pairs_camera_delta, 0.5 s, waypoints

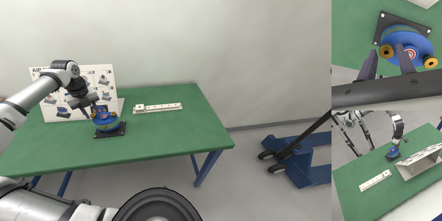R -357 16 582, 0 73 69, 78 -43 45, 36. Camera 546, 0 -73 -69

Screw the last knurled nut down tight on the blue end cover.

position x=+0 y=+0 z=+0 rotation rx=+0.0 ry=-0.2 rz=+0.1 grip=-36
